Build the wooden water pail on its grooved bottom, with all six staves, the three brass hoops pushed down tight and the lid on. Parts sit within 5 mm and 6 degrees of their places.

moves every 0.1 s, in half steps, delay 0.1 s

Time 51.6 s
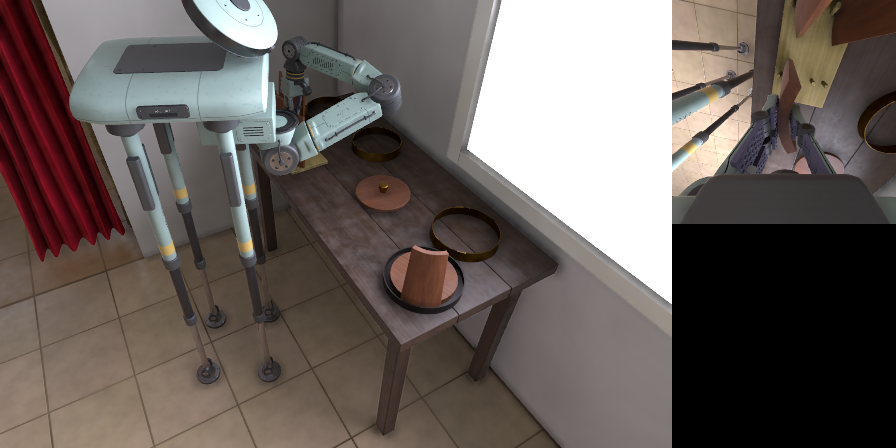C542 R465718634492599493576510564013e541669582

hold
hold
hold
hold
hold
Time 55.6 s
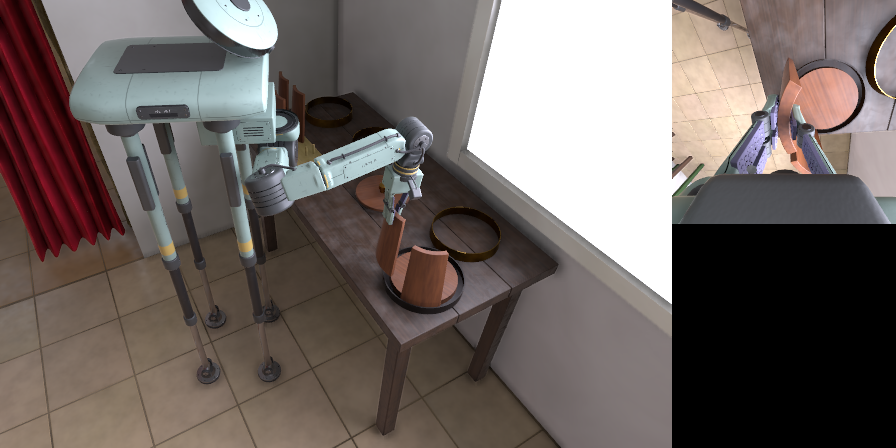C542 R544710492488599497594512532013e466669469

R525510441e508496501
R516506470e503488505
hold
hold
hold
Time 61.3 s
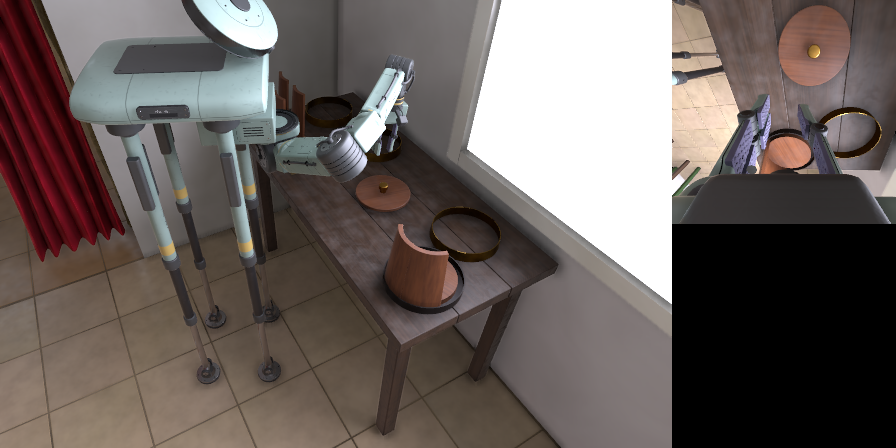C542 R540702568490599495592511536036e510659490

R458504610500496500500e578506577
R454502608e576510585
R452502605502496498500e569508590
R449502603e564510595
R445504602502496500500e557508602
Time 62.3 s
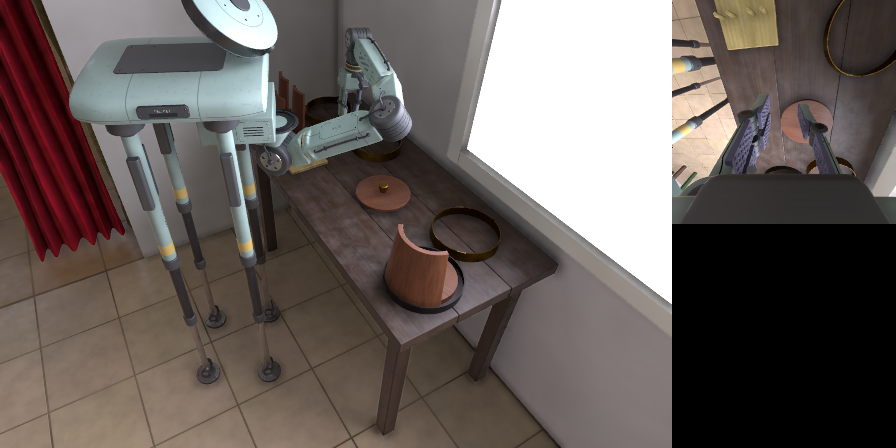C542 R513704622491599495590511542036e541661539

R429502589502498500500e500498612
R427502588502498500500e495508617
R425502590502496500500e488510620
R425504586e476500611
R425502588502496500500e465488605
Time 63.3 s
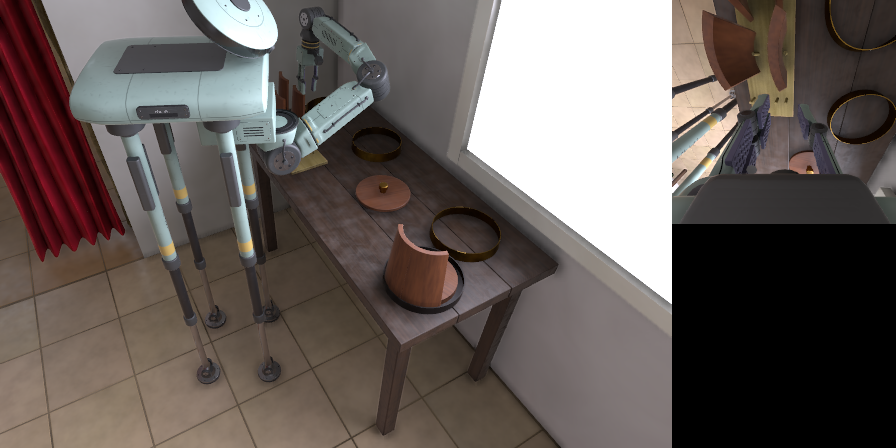C542 R475705667491599494588511547036e531664598

R463500546
R484500523
hold
hold
R502500500
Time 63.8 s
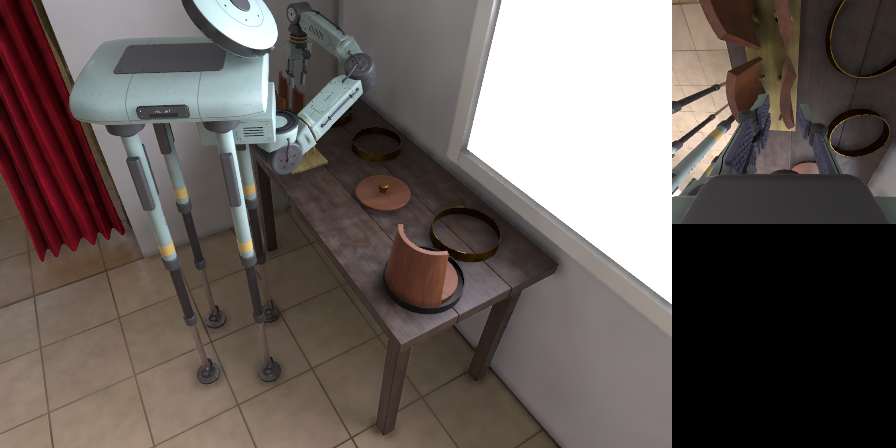C542 R466705678491599495587510548036e522665609

R500502500
R498516500500498500500
R496532497
R496542497500498500500e511516498
R496546497e511516496
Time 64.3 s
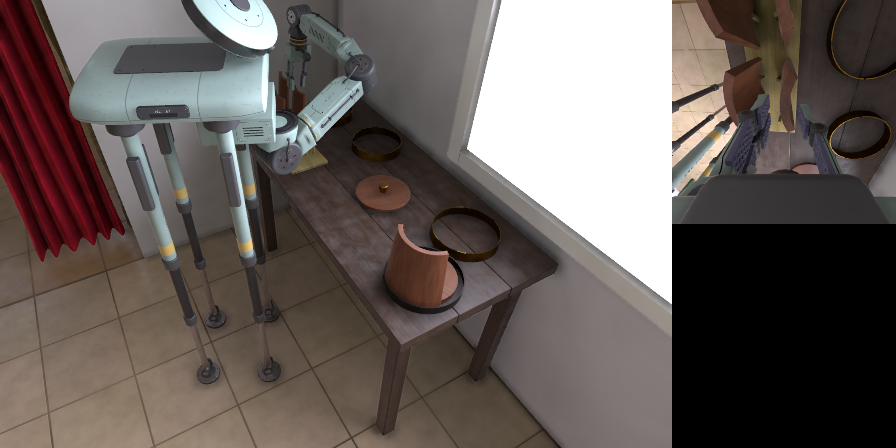C542 R466708678492600495587510549036e523666610

R496542497e509516497
R496536499e508516499
R498520500e504508499
hold
hold
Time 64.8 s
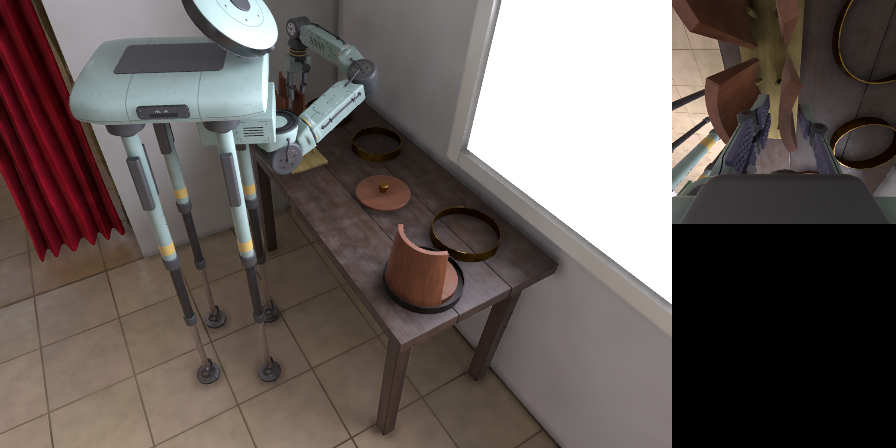C542 R465718677491600495587510549036e525670610

R500500500500500500464
R500500500
hold
hold
hold
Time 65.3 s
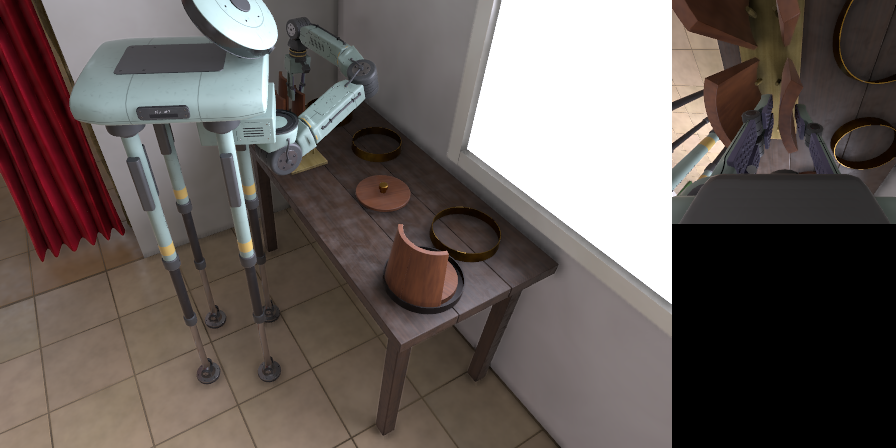C542 R465718677491600495587510549024e525670610

hold
hold
hold
hold
hold
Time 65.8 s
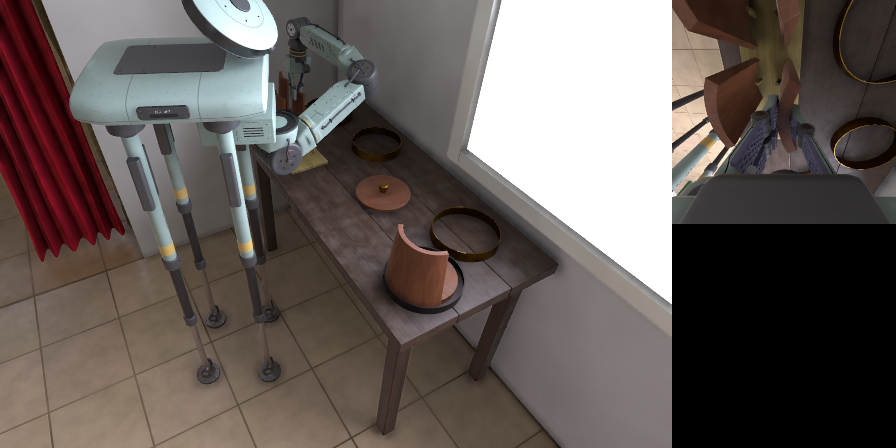C542 R465718677491599495587510549013e525670610

hold
hold
R500478500
R500452500
R502424498e489466494
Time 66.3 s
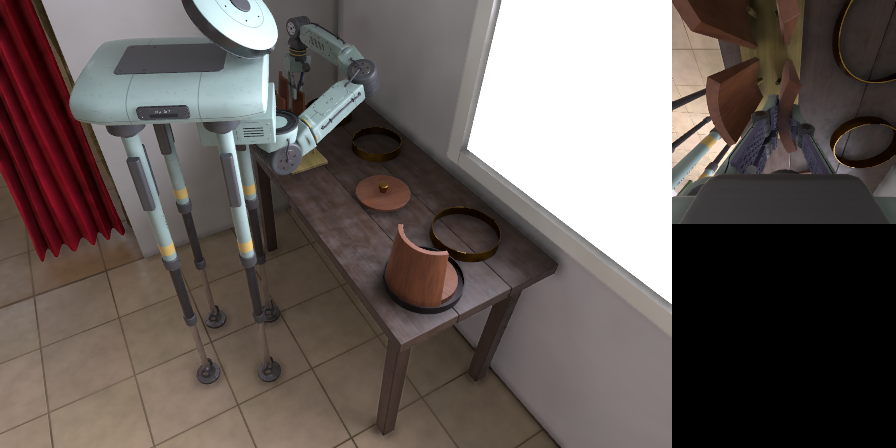C542 R465715677491599495587510549013e525669609

R506414491500504500500e490460486
R522420469500520500500e507456463
R539438444500536500500e530466436
R555466421500550500500e555498419
R561488409500556502500
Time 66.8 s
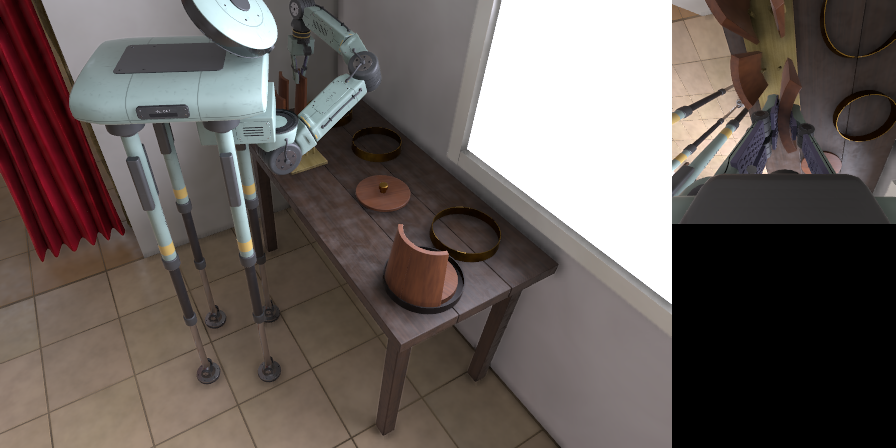C542 R470697669491600497594510533013e526660602

R566500404498560502500
R568500403498562502500
R566500402498562500500
R568500403498562500500e527490365
R566500402498562500500e515492362
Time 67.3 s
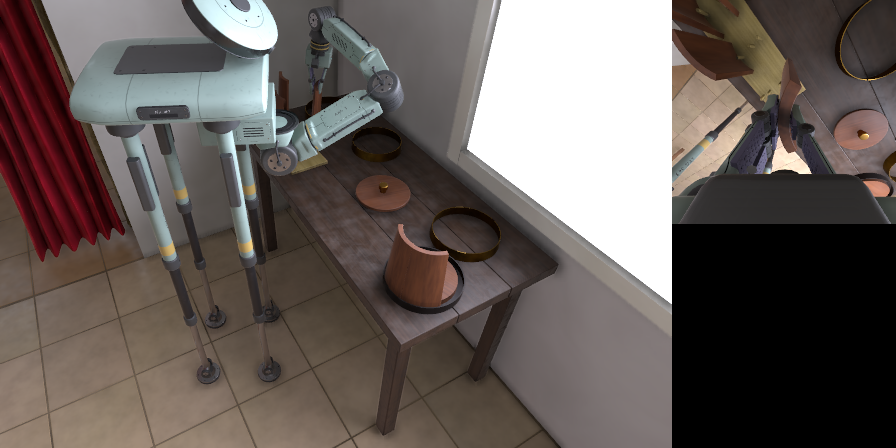C542 R487697645490599503598510481013e540661573

R569500401498564500500e506496357
R567500400498562502500e497504359
R568500403498562502500e486508361
R568500403498562500500e476512364
R569500401498562500500e465514366
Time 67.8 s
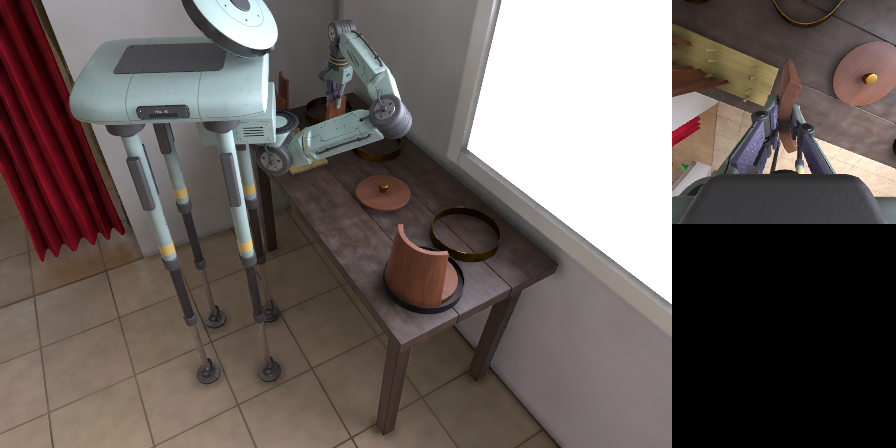C542 R504697620492599507573511433013e540661538

R569500401500562500500e456516372
R569502401500562500500e447518377
R566504402498562500500e441518390
R566504402498562500500e431514398
R569504401500562500500e416504401
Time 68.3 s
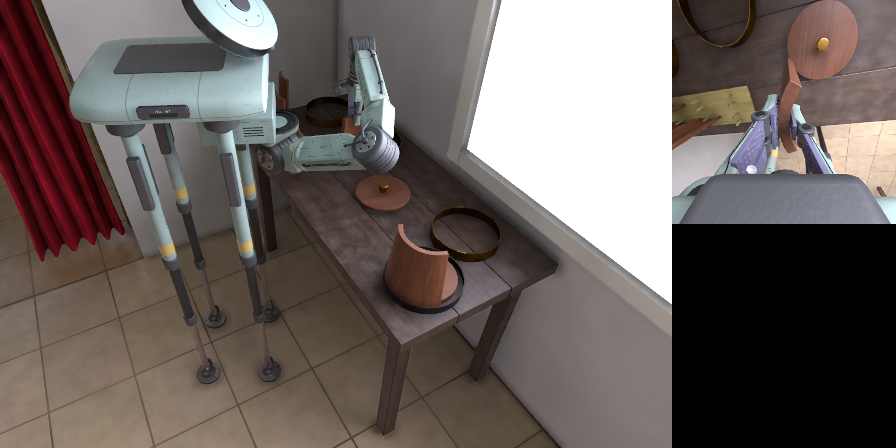C542 R521698595497599510527510404013e529665506

R569504401500562500500e416504414
R567506400498562500500e422508427
R565508402498562500500e429512440
R566508402500560500500e432510449
R567508400500562500500
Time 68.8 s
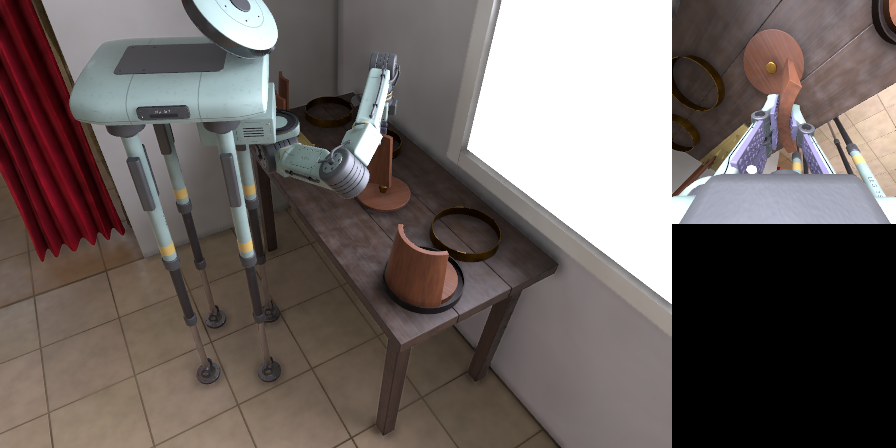C542 R538699570502599510473510404013e509668485

R567510400498562500500
R567510400498562500500
R566508402498562500500e455496480
R565508402500562500500e460492485
R565508402498560498500e469492490
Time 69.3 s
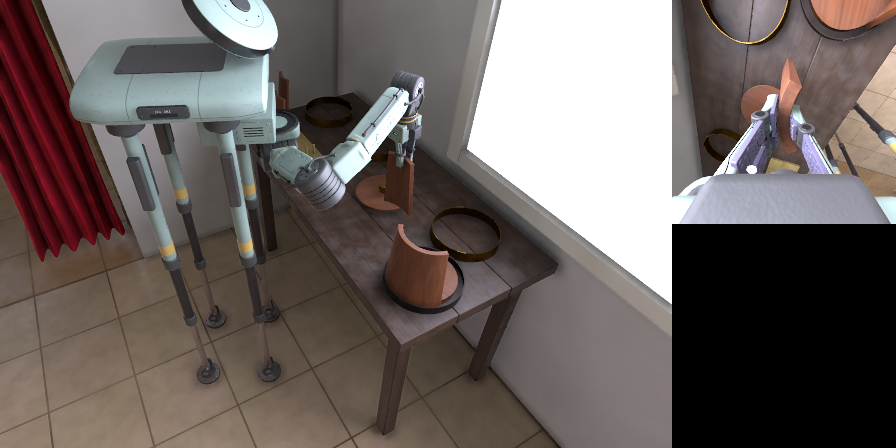C542 R555702544507600507427510432013e495670476

R567508400498562498500e479494494
R566508402498560500500e488492500
R566508402500560500500e498496502
R566508402498562498500e508508499
R565508400498562498500e514506502
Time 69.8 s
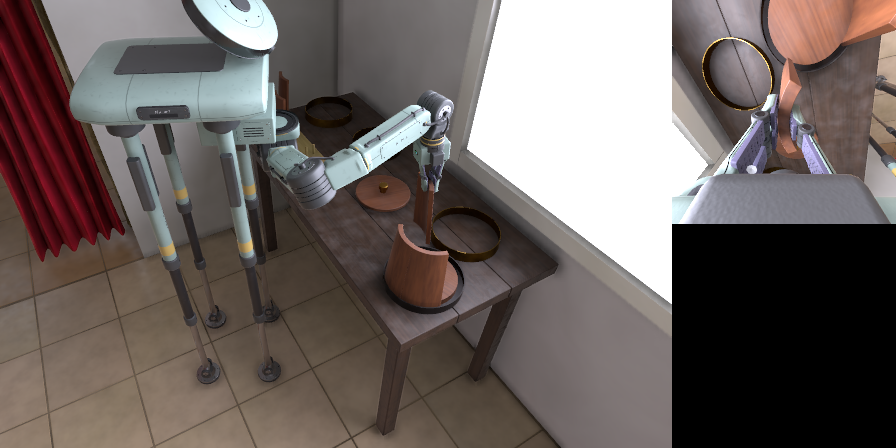C542 R572704519509600503403509480013e490668475

R561512399498564500500e513502504
R555512398498562500500e515498507
R547514399498562498500e515498507
R536516401498560498500e511500504
R524518403498558498500e508504501
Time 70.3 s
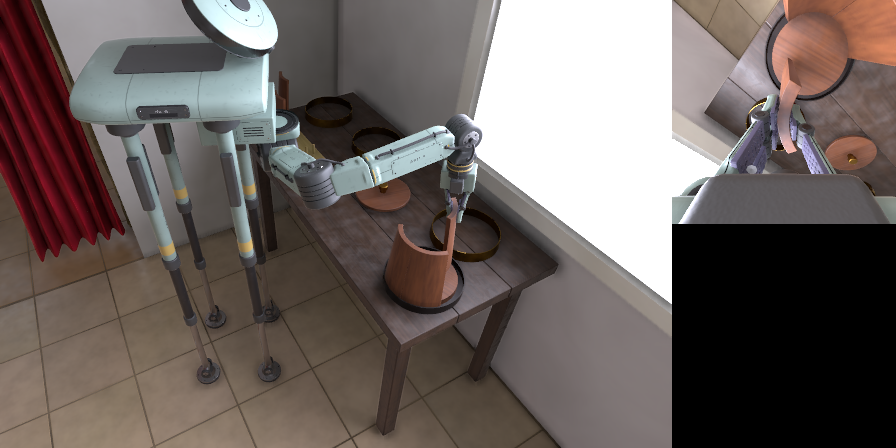C542 R585708492509600497407509535013e494669476

R514518411498552500500e506504501
R505518428498544500500e500506498
R500514445498534500500e498504498
R499506471e496500499
R500502490500506500500
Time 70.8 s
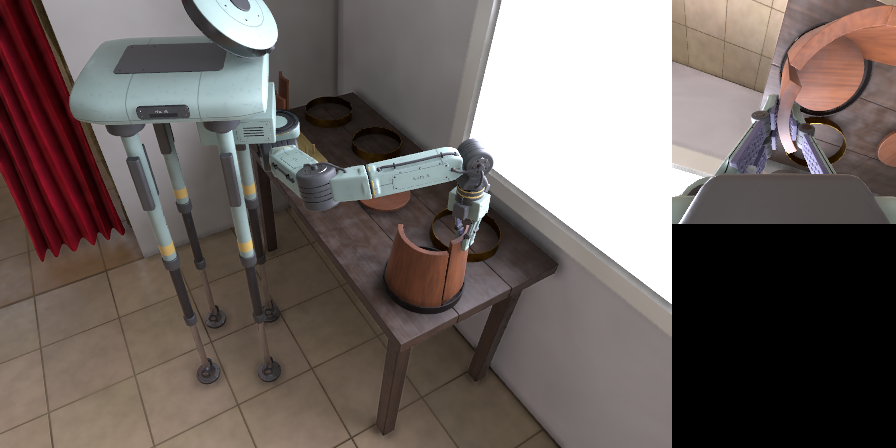C542 R587712473507600493427510568013e494671475

hold
hold
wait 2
R494500497
R489502494500500498500
R491508492
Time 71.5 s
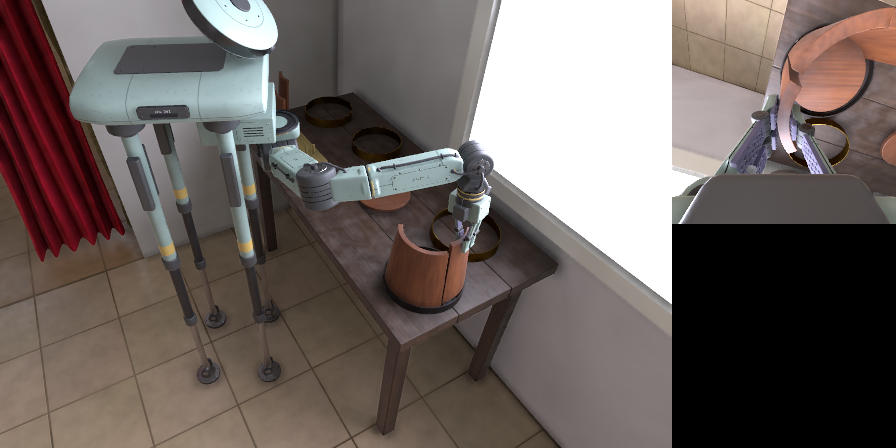C542 R587712472507600493428510568013e494671475

R496512497
R500520500
R500524500
R500522500
R500516500
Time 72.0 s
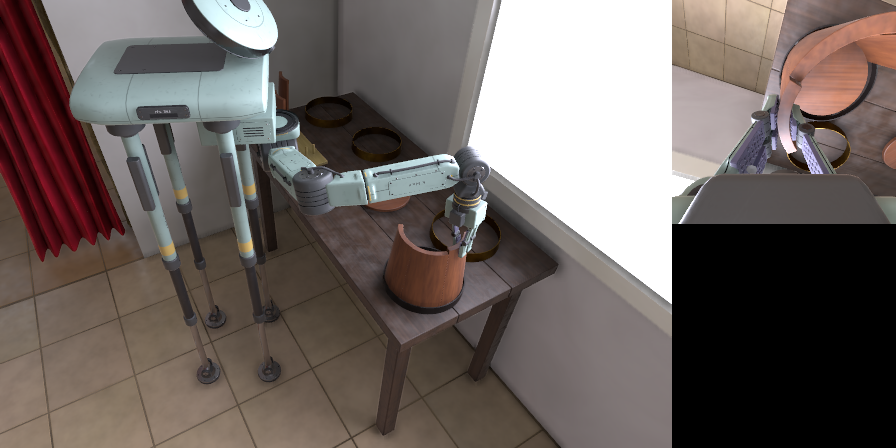C542 R586716471508599493428510568013e492673474

R500510500
hold
hold
R500502500500502500523
hold
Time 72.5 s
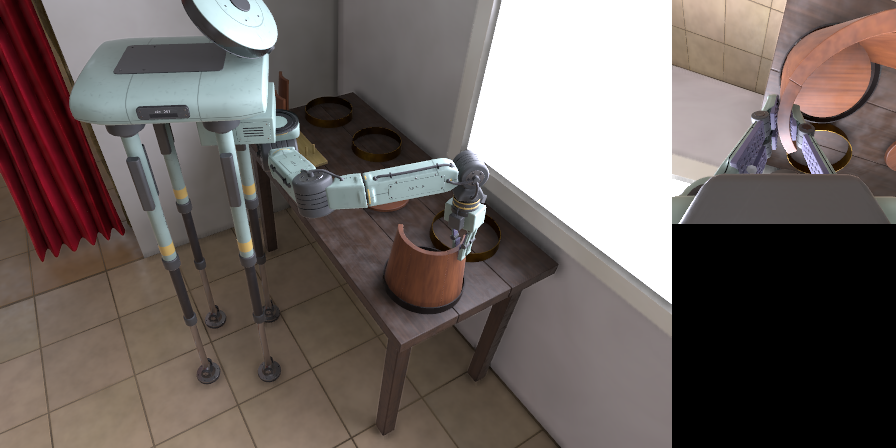C542 R586719471508599493428510568013e492674473

R500502500500500500500
hold
hold
hold
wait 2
R498478502
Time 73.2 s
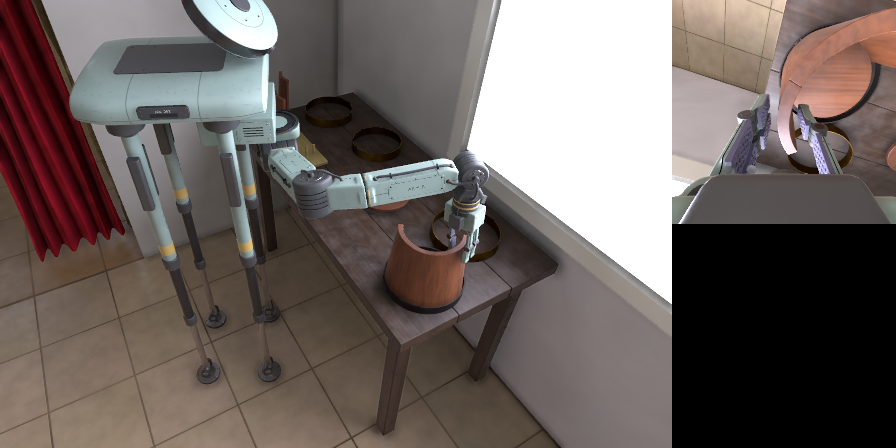C542 R586719471508599493428511569036e492674473

R495452505
R491422515500496500500e499458514
R487412528500488500500e495452517
R476434557500470500500e484466507
R464468587500454502500e474486497
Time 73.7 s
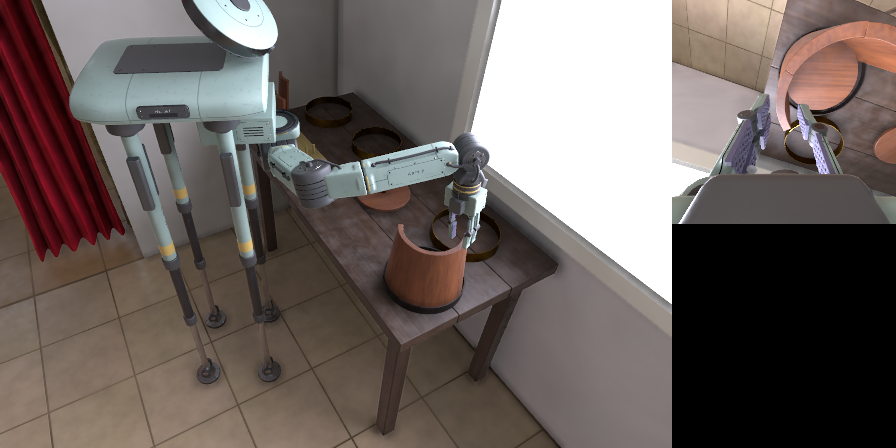C542 R584705474508599493426511566036e491667475

R459492602500444502500e471498491
R458500610500440500500e477506490
R458504608502440500500e485510491
R460504611502440502500e495510495
R460504611502440502500e503510496
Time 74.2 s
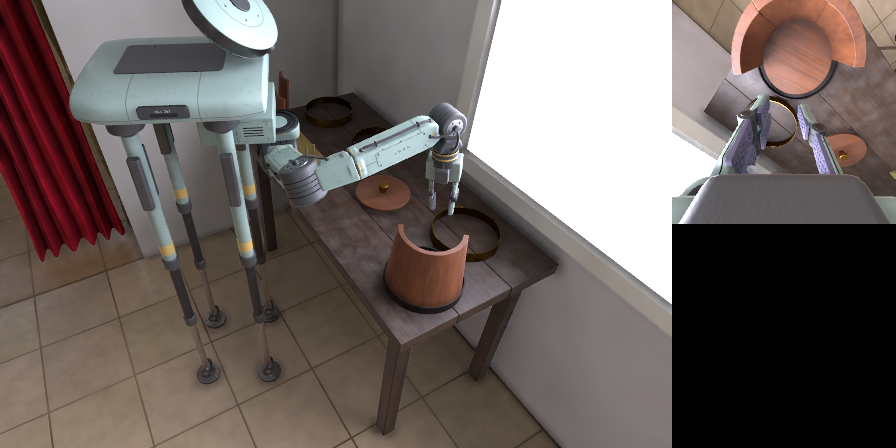C542 R574701499511599497404511525036e485666474

R458502610502440500500e511512498
R458504610502440500500e516512499
R458504610502440502500e524512502
R459504613502440502500e535510508
R458504610502440502500e541510511
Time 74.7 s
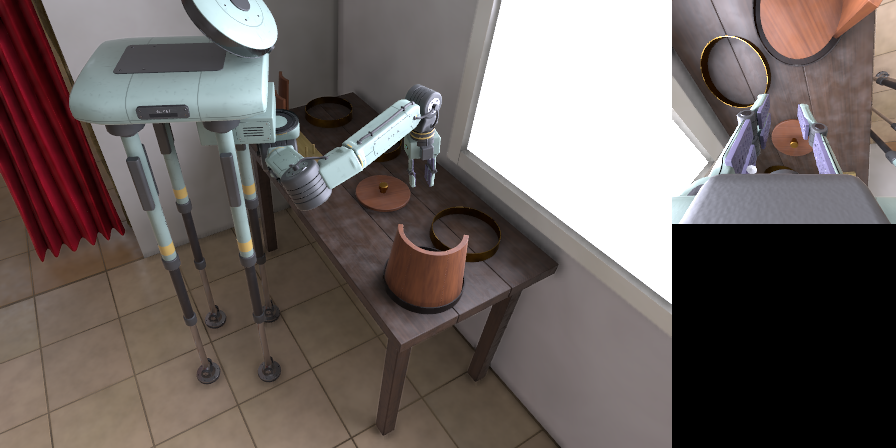C542 R563702527511599502404511473036e488668474

R458502608502440500500e548508517
R458502608502440500500e553506522
R456502608502440500500e560504529
R454504608500440500500e563502534
R451504605500440500500e566502538
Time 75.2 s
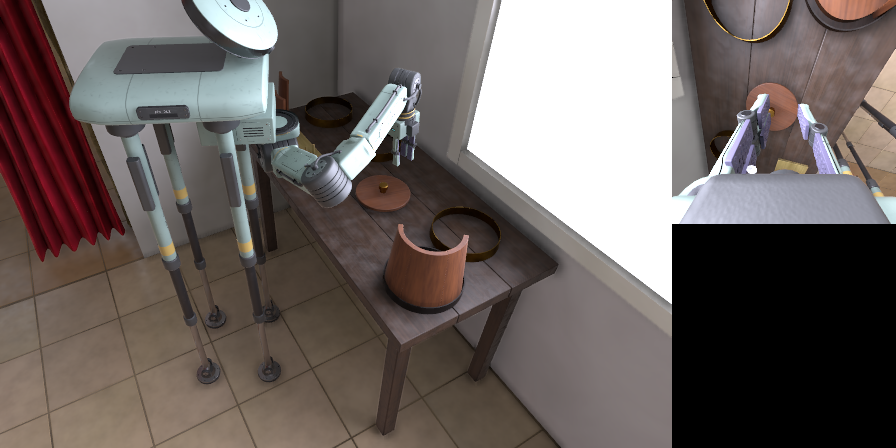C542 R552702555508599507431510428036e500669479

R446504606502438502500e569498547
R445502604502438502500
R443502599502438500500
R439502599502438500500
R435502598502438500500
